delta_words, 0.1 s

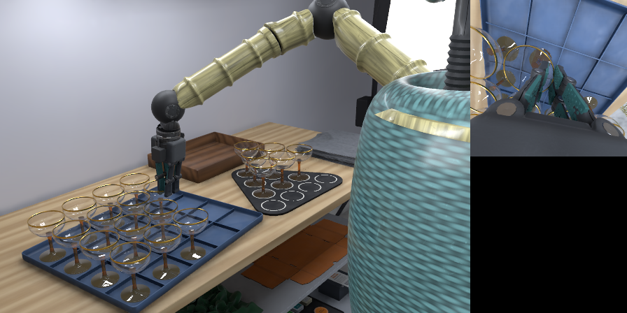R -199 520 1217, -8 99 6, 81 10 -57, 12. Camera 631, -1 34 94, 100 3 0

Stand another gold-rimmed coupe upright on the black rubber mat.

R right 1 up 20 away 1 tipaway 0 close 12
